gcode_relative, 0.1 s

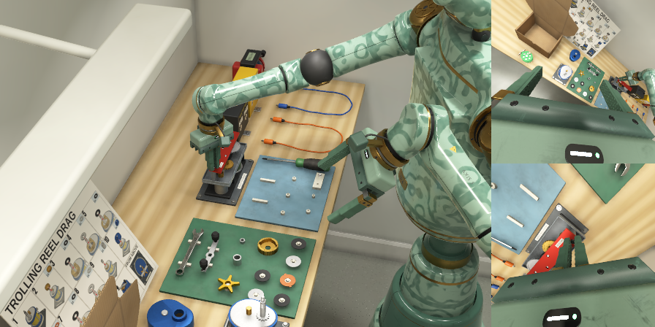R 578 -278 124, 0 1 -100, 84 54 1, 8. L 391 306 518, 66 -17 -73, -2 -98 21, 110. Base. Camera 636 1298 1396, -7 -77 -63, -99 10 -1

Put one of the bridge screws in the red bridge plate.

T1 G91 G1 X0.0 Y0.0 Z0.0 A0.0 B0.1 C-11.6 S0.0
